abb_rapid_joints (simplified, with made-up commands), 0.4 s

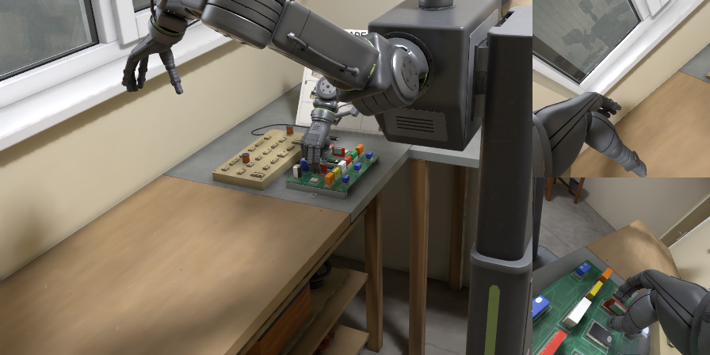R joints 73 60 -110 101 118 -37 -73, 411 -203 49, -2 2 -100, 2 100 2, 29, tips 13 18 104, 20 61 105, 7 60 105, -8 34 53, -18 33 47. L joints -22 127 33 115 95 -55 51, 502 266 416, 0 0 -100, -100 0 0, 81, tips 13 10 103, 18 -89 104, 3 -90 105, -11 -90 102, -24 -88 86. Torso joints 788. Base. Camera -308 1170 796, 49 -75 -44, -86 -51 -9
T_ROB_R: MoveAbsJ [72.8,60.0,-110.0,100.5,117.5,-36.7,-73.1], v10, fine, tool0;
T_ROB_R: g_MoveTo 29.4;
T_ROB_R: Set_thumb [12.9,18.4,104.5];
T_ROB_R: Set_index [19.8,60.5,105.2];
T_ROB_R: Set_middle [6.8,60.4,105.1];
T_ROB_R: Set_ring [-8.5,34.0,52.8];
T_ROB_R: Set_little [-18.2,33.2,46.5];
T_ROB_L: MoveAbsJ [-21.6,126.6,32.9,115.3,95.0,-54.9,51.1], v10, fine, tool0;
T_ROB_L: g_MoveTo 80.6;
T_ROB_L: Set_thumb [12.6,10.3,103.3];
T_ROB_L: Set_index [17.7,-89.0,104.3];
T_ROB_L: Set_middle [3.4,-89.5,105.2];
T_ROB_L: Set_ring [-10.6,-90.1,102.1];
T_ROB_L: Set_little [-23.7,-87.9,85.7];
Set_torso [788.5];
Set_base [0.0,0.0,0.0];

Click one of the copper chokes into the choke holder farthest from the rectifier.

T_ROB_R: MoveAbsJ [75.8,62.4,-109.9,103.6,116.1,-37.8,-68.6], v40, fine, tool0;
T_ROB_R: g_MoveTo 29.5;
T_ROB_R: Set_thumb [13.0,18.0,104.5];
T_ROB_R: Set_index [20.1,61.2,105.2];
T_ROB_R: Set_middle [5.2,60.3,105.1];
T_ROB_R: Set_ring [-8.5,34.1,54.4];
T_ROB_R: Set_little [-18.3,33.2,48.3];
Set_base [0.0,0.1,0.0];
